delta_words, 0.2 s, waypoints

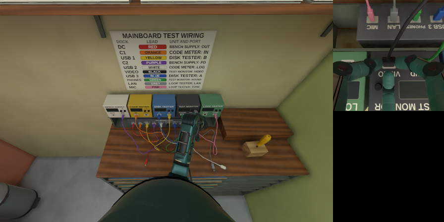R 165 649 487, 0 66 75, -86 -38 33, 17, tips 0 -18 151, 17 10 152, -11 7 149. Base. Head 0 50. Camera 814, 0 77 64, 100 0 0

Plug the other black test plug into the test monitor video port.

R down 1 away 6 tipnear 3 close 15t500504498i494496497m500500500 B500500500 E500499
